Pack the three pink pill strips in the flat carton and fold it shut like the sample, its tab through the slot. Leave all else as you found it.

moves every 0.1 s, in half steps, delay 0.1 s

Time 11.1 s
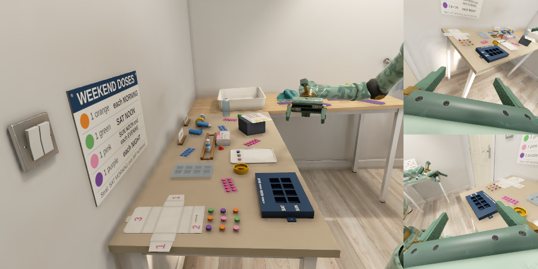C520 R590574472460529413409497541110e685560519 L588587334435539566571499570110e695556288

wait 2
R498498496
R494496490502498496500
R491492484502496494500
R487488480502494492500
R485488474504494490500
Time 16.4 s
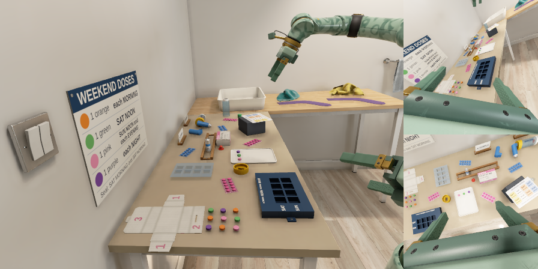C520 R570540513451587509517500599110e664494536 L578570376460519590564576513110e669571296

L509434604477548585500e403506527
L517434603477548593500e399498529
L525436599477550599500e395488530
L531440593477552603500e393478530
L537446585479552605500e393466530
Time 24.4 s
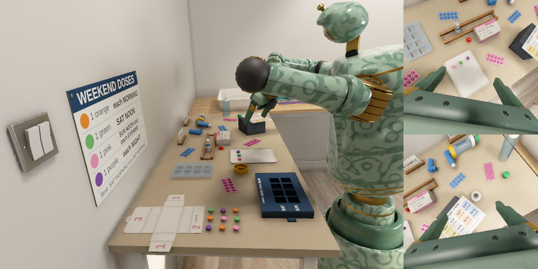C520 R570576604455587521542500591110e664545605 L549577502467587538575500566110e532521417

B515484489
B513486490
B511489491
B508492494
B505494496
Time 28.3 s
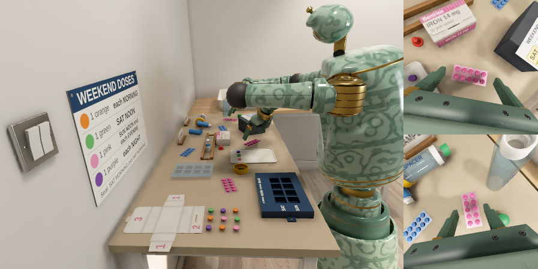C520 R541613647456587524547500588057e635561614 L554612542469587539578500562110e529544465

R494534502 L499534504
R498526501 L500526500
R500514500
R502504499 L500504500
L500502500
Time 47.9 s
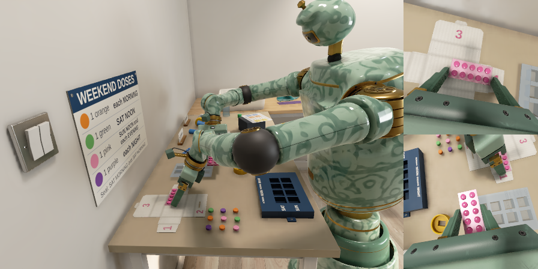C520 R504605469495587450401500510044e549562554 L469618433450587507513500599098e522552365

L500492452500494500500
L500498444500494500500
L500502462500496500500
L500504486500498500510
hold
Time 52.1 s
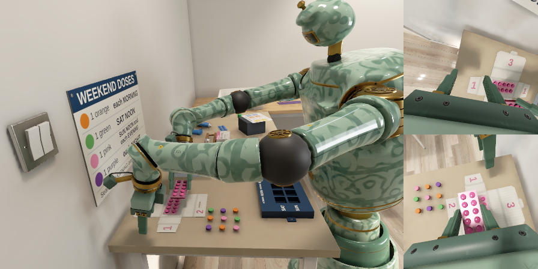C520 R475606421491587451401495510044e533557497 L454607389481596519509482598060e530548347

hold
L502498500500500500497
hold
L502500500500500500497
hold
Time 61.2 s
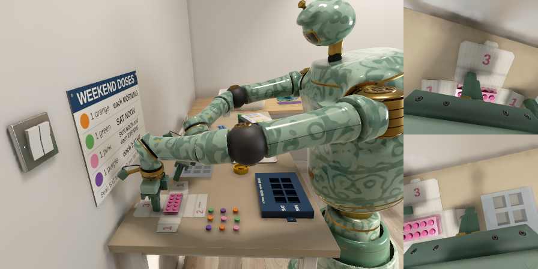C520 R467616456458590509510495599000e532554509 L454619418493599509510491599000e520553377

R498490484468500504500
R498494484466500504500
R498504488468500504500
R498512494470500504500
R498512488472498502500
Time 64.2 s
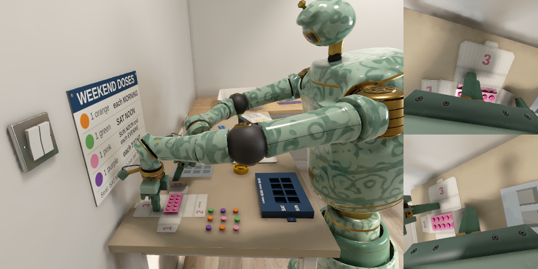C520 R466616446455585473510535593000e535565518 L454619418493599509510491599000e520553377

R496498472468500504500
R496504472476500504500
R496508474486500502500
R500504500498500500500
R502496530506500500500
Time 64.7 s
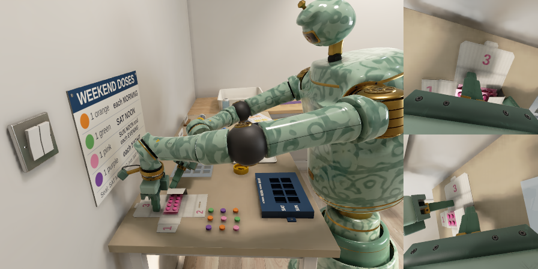C520 R466616438453575453509557582000e538573520 L454619418493599509510491599000e520553377

R504494546514500498500
R504496546520500498500
R502492542522500498500 L502500502
R504486538520500498500 L500488502500500502512
R514484538520498504500 L482482508500500516500
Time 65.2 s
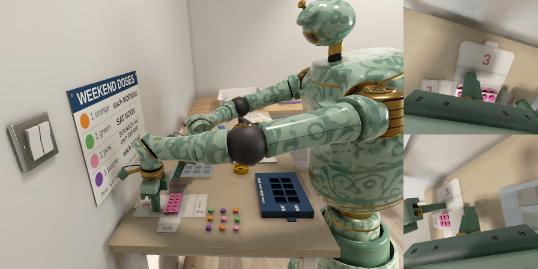C520 R466615448453581463509546589000e537568525 L454619418494599509510491599000e520553377

R528482536518496512500 L466484516500498530511e500484488
R532482538518496514500 L458488520498498538500
R532484538520494514500 L454490520498498542511
R530482536518494514500 L452492518498498544500
R530482534516496512500 L452494518498498544510
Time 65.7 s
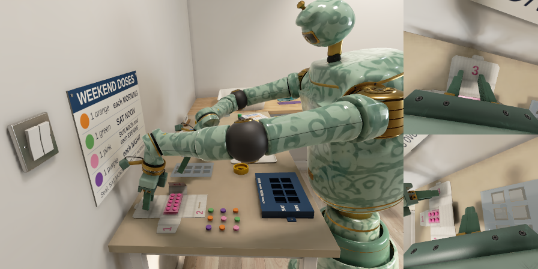C520 R473610459447581476503530595000e538562535 L446616422468594508510495599035e520550374

R526484532516496512500 L456496520498498540500
R522488526514496510500 L462498520500500536500
R514492516510498506500 L476500512500500524500
R506498506504500502500
hold
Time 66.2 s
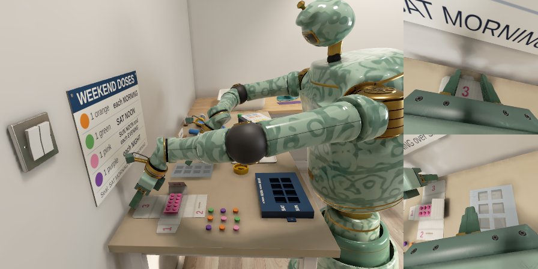C520 R479606466439578484497517598000e540557541 L435615426440579506510500599045e520551376

hold
hold
L500508496500498500497
L500516492500496500496
L500518494
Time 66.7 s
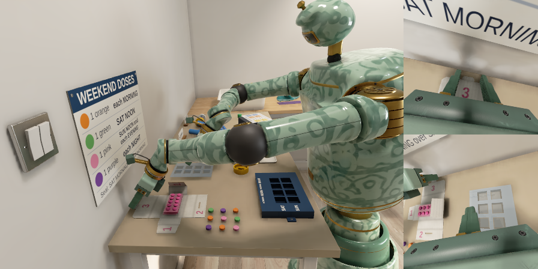C520 R479607466439578485497517598000e540557541 L435616426439579506509500600045e520552376

L500512498
R502498500
hold
hold
L500504500500500500487
hold
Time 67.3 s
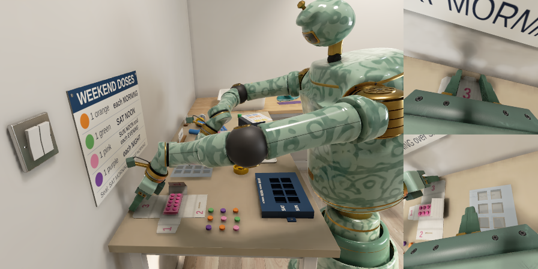C520 R479606466439578485497517598000e540557541 L435618425439579505508499600041e520553376

hold
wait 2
L502502502
L502500508
L504500520500502500500
L508500532500504500500
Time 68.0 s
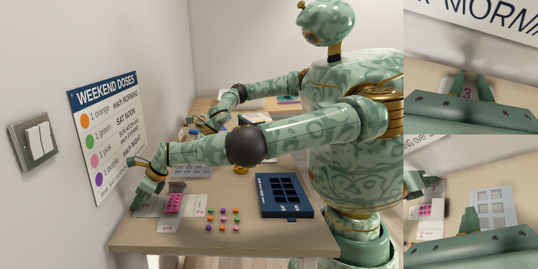C520 R479607466439578485497517598000e540557541 L435618426438579506508499600029e520553376

L510500540500506500500
L510500546500506500500
L508500542
L506500532500502500500e498496526
L504500518500502500500
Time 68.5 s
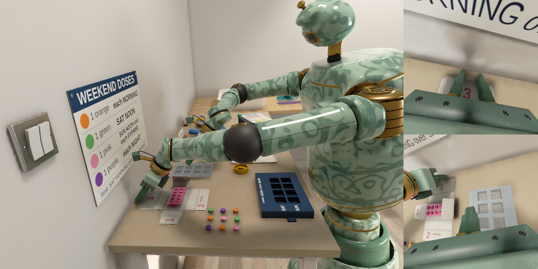C520 R479606466439578485497517598000e540557541 L437618437439579508512499599029e519554382

hold
hold
hold
L512500498
L524498496
L538498496
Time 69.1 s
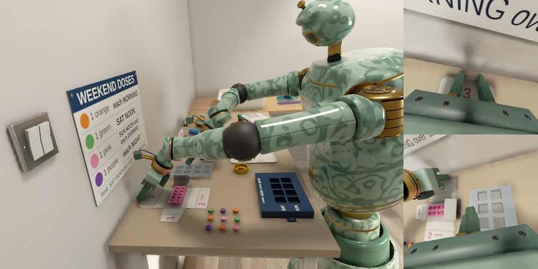C520 R479607466439578484497517598000e540557541 L438618438439578509513499599029e519553383

L548498494
L554498494
L552498494
L546500496
L538500496
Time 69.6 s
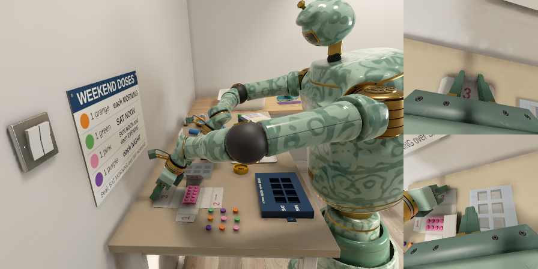C520 R479606466439578484497517598000e540557541 L450618437438578509513499599029e520551374

L526498498
L514498498498502498510
L506498500
L502498500500500500500
hold
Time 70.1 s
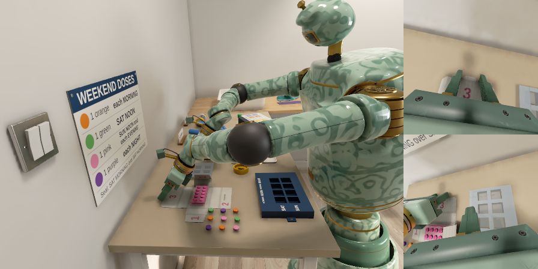C520 R479606466439578485497517598000e540557541 L456618436439579508514500599039e520550371

L502500500
hold
hold
hold
R498500492 L500484500
R494502482500502502500 L500472500500500498482
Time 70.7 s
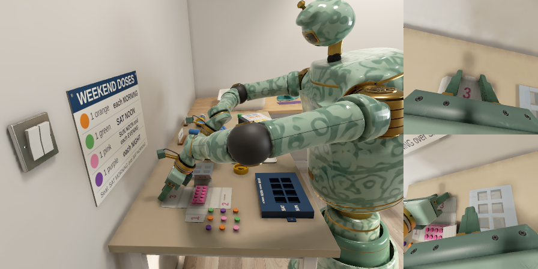C520 R479607466439578485497517598000e540557541 L456618436439579508514500599039e520550371

R484502468502506504500e480482462 L498478500504500484500
R476502456502508504500e472466442 L496492502510500470469
R470500448502508504500e472462432 L492496502512500464500
R470502446502510504500e476464424 L494496502512500462495
R474510434502512506500e478466406 L494498504514500460500
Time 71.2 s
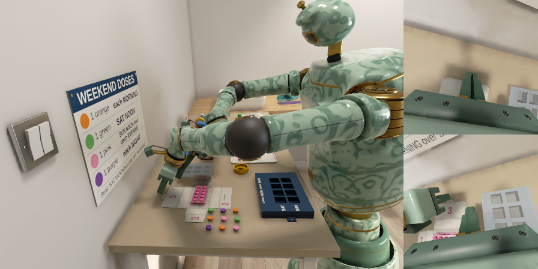C520 R473608456436576489502516599000e535552530 L455614437457589514513491599000e520547372

R480518422502512508500e484470390 L494500504514500460500
R486522414502514508500e492478376 L496502502512500460500
R488524418502514508500e504488376 L498502504512500462500
R494534440502510506500e508512404 L500514504510500474500
R498540466e508528448 L500524502506498486500
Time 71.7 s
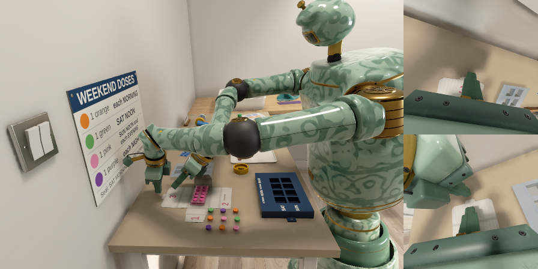C520 R467613435430572499513514598000e532546500 L453615438492596525507475597000e519552384

R500536488500502502500 L500524500
R500522498 L500514500
R502512498 L502508500
hold
R504512500 L500506500
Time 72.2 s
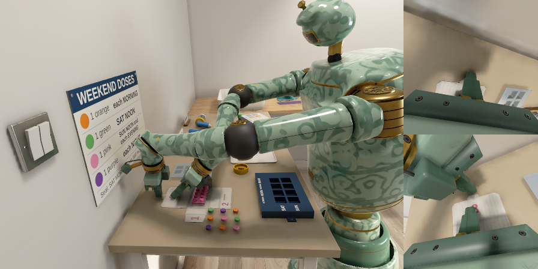C520 R467619433429570501515514598000e533550492 L453619438495596527505474596000e519555389

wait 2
L500506498
hold
L504504498
L508502496
L512500496
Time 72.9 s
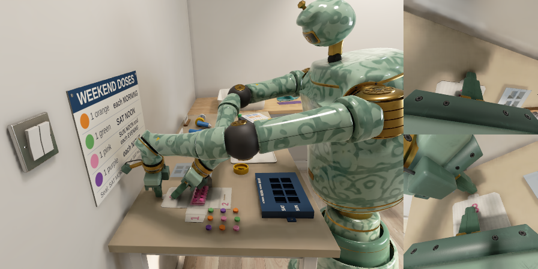C520 R467619432429570501515514598000e533551492 L453619438495596527505474596000e519555389

L512500498
hold
hold
hold
hold
R504514500 L504500498
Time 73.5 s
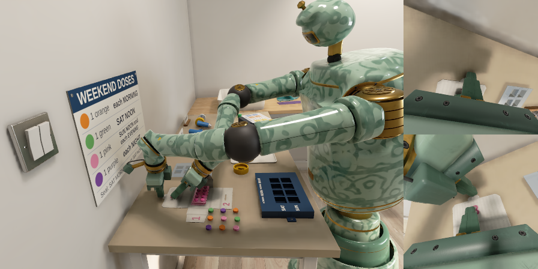C520 R467619432429570501515514598000e533550492 L455619437494596527505474596000e519555385

L504498498
L504496498
L504494498
L504494498
L504494498
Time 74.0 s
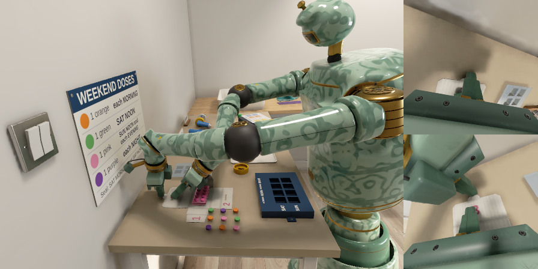C520 R467619432428570501515514598000e533551492 L455618437494596527505474596000e519554385

L506494498
L506496498
L506498498
L508500498
L510500498
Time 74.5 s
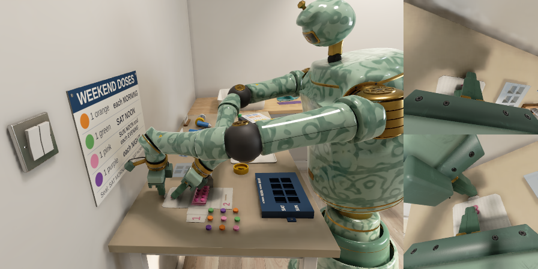C520 R467619432428570501514514598000e533551492 L456616437494596527505474596000e519554383

L510504498
L508504498
L510508498
L510506498
R502504500 L506496494508500498500
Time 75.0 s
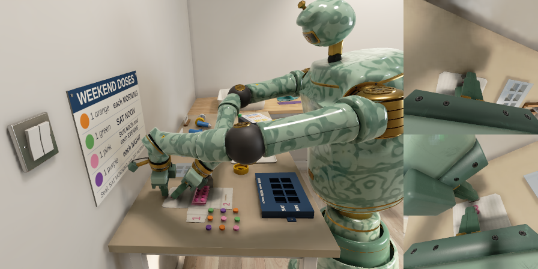C520 R467619432428570501514514598000e533551492 L459617437495596526505474596000e519554380

R506494500500500494500 L498484490514500498500
R512490506500500488500 L494484486514500498500
R522488516500498482500 L492488482512500500500
R526488522500498480500 L490492480510500502500e504498482
R526490520500498480500 L490496480508498502500
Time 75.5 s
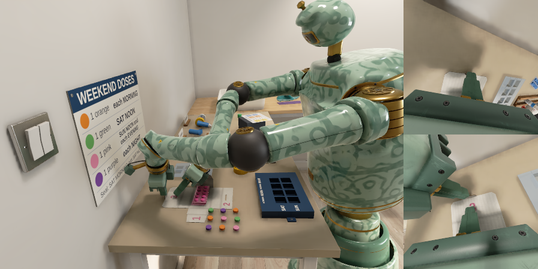C520 R470617435436577500515512598000e532548495 L458615433495593537505464593000e520554374

R520496514500498480500 L492498486506498500500
R516500508500498478500 L492502490506500498500
R514502506500498478500 L492504492
R514502504500498480500 L492504492504500500500
R514504502496498480500 L496504496
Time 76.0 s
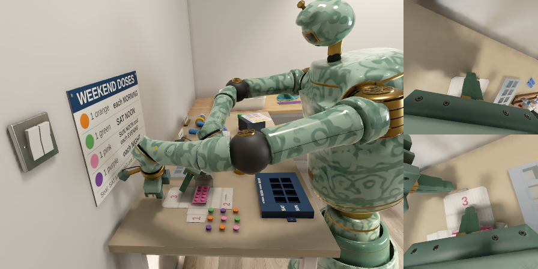C520 R475617437452588499516510598000e532545499 L455615430496591541504459591000e521555372

R510506500494496478500 L500506500
R508506500492496478500 L500506500
R508506500494498476500 L500506500
R506510500498498472500 L502506500
R504514498500496468500 L502508500
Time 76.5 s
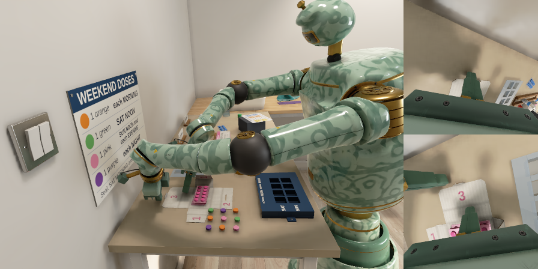C520 R477618438472596494515511598000e532548500 L455617430496591542504458591000e521556373

R504516498500496470500 L500510498
R504514500498498476500 L500510500
R502512500
R502512500500500496500 L502504502
hold
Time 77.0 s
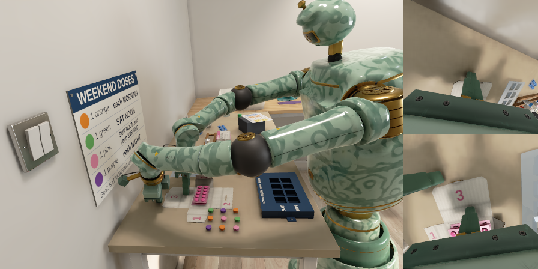C520 R477621437492599492515509598000e534551490 L455618429495591542504458591000e521558373

hold
R502514500 L508502500
L514500500
L516500498
L512500498
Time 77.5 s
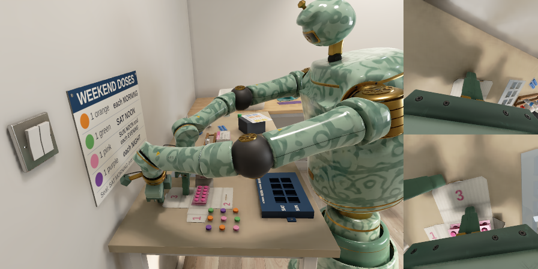C520 R477621437492599492515509598000e534552490 L457618429495591542504458591000e521558372

L508500500
hold
L506500502
hold
hold
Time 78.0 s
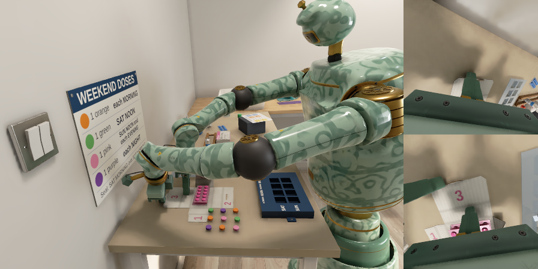C520 R478621437493599492515509598000e534552490 L457618429495591542504458591000e522557369

hold
L504504500
L504502500
hold
hold
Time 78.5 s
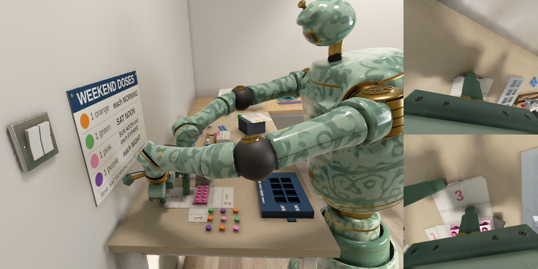C520 R478621437492599492515509598000e534552490 L458618429495591542504458591000e522557369

hold
L504502500
L506502500
hold
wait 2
L498496496498500498500
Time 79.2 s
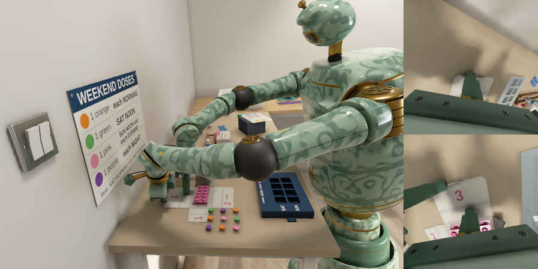C520 R478621437492599492515509598000e534552490 L459618429495591542504458591000e522557368

L496490494496500496500
L488492498494500494500
L484498502492502494500
L488506504492504492500
L494512500494504492500
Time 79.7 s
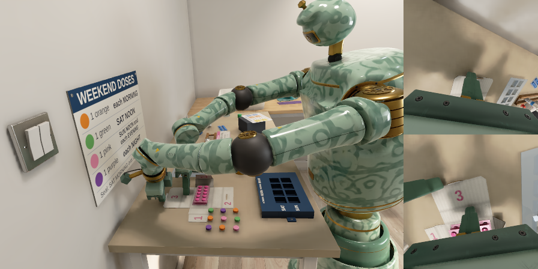C520 R478621437492599492515509598000e534552490 L457617429499592538503462592000e521556373

L500510500
L502506500
L504502500
L504502498
L506502498
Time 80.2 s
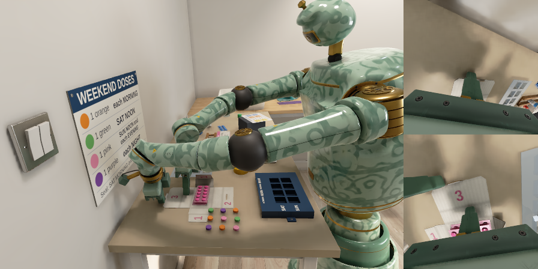C520 R478621437492599492515509598000e534552490 L457619429503593536503464593000e520557378

L508502498
L508502498
hold
hold
L504498502
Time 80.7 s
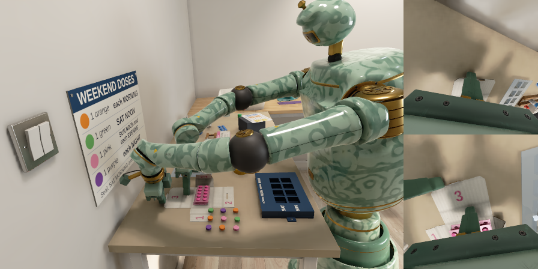C520 R478621437493599492515509598000e534552490 L458619428502593536503464593000e520557376

L504496500500498498500
L504494500
L504494500
L504492500504500500500
L506488500508498502500
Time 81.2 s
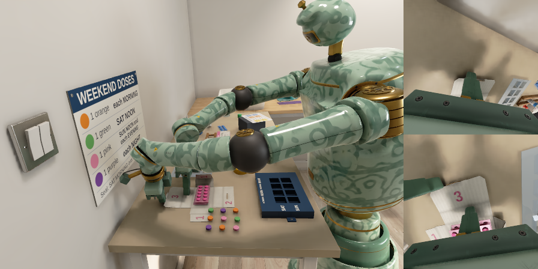C520 R478621437493599492515509598000e534552490 L458617428502593536502464593000e520556375

L508484500510498502500
L510480500510498502500e506488466
L512478500510498502500
L516476498512498502500
L520478498512498502500
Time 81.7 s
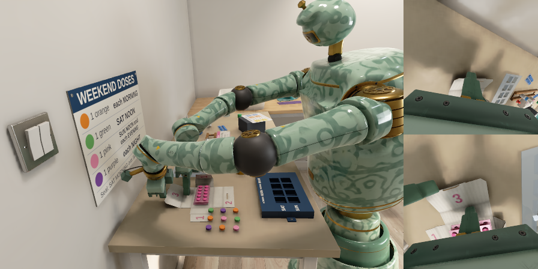C520 R478621437493599492515509598000e534552490 L459612428497590543502457590000e522554367

L518482494510498504500
L498496478498496510500
R496516502 L476508460484494518500
L480508450476494524500
L498508448474498526500
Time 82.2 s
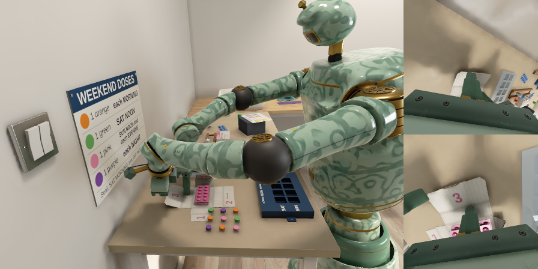C520 R478621437493599492515509598000e534552490 L460609423487589544503456590000e525553357

L512506444474500528500
L518504444474500528500
L530506444472502524500e528476452
L544508442470502520500
L568510442468502514500
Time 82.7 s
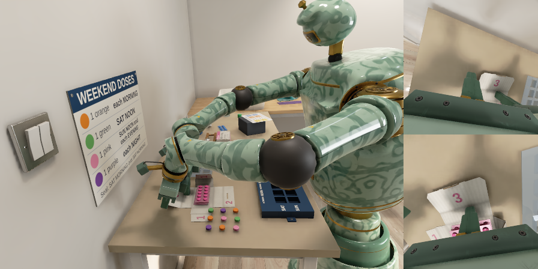C520 R478621437493599492515509598000e534552490 L464611408464591522511481598000e531548345

L584514446468500508500
L572524462476500502500
L548534478486500500500
L526530490494500498500
L508520496
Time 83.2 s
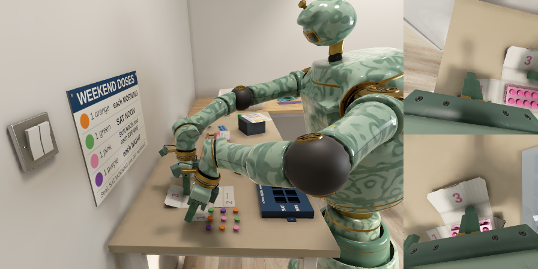C520 R478621437493599492515509598000e534552490 L481616397456590501512504599000e538547335

L498512500
L498508502
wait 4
L496504500
hold
L496506500
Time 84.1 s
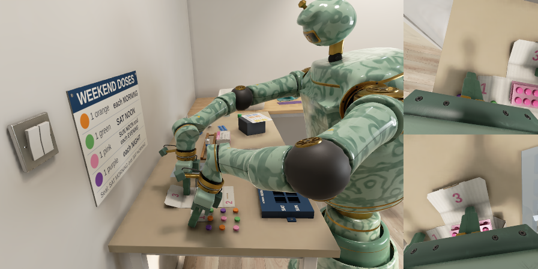C520 R478621437493599492515509598000e534552490 L482619397457590501512505599000e538548336

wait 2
R498508500498492502500
R498502498494486504500
R488502500
R478502504498496502500
R472504506
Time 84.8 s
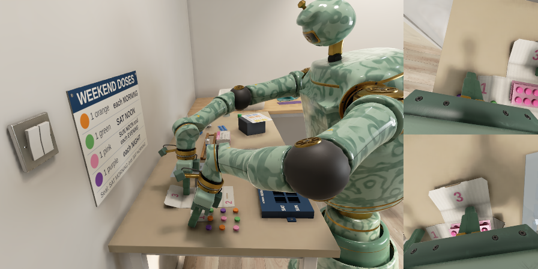C520 R477621437492599489509512599000e533552492 L482619397458591500512505599000e538548335

R474504508
R484504506
hold
hold
hold
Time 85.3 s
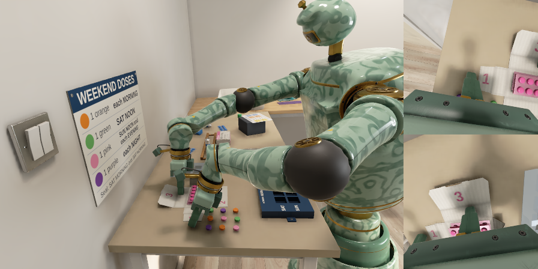C520 R473621438493599488509513599000e535553486 L482619397458591501512505599000e538548336

R496510502 L486504504500496500500
R498514500 L478502508500494500500
R498514500 L474502514500496502500
L480502514
L488504512
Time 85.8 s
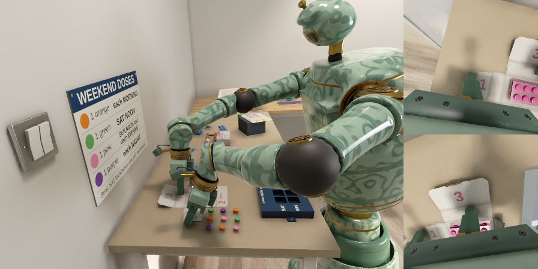C520 R473621438492599488509513599000e535553485 L479619398457590499509505599000e536548338

L496504512
hold
R498514500
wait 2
L498500506502500498500
L496498506
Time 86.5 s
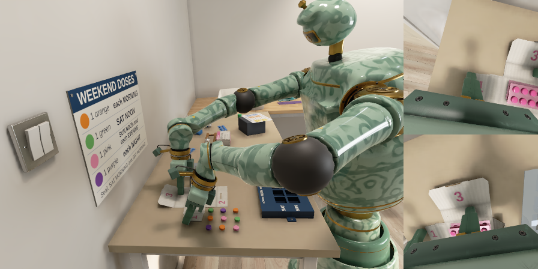C520 R473621438493599488509512599000e535553485 L478618399457590498509506599000e535548340

L496494506
L496490506
L498486506
L498486506
L500486508
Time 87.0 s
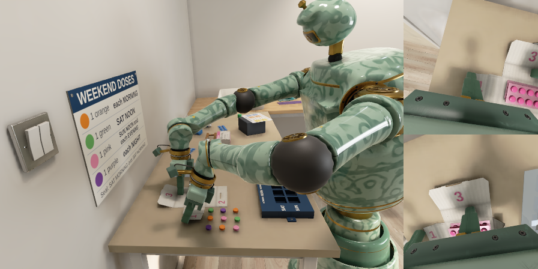C520 R473621438492599488509512599000e535553485 L478617400458591498509506599000e535547340

L500486508504500500500
L500488512514500500500
L500488514526500498500
L500490516534500498500
L500496516534500498500
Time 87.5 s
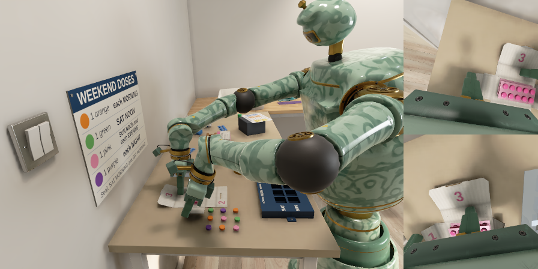C520 R473621438492599488509513599000e535553485 L478613402458591507508496600000e537547338

L498506510532500498500
L498512506530500498500
L500512510526500498500
L500506522522500498500
L502510534514500498500e492506508
